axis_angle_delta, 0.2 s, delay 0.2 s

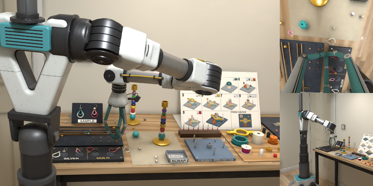R 382 -193 56, -2 1 -100, -99 16 2, 0, tips 0 -6 199, 5 3 199, -6 3 199. Base. Camera -911 -409 720, 94 9 -33, 12 -99 7

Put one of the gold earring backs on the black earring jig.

position: -6.5 6.8 -0.3; rotation: 0.01 -0.06 1.00 24.5; thumb: 0.0 0.0 -0.1; index: -0.1 -0.1 0.0; middle: 0.1 -0.1 -0.1
base: 0.0 0.0 0.0
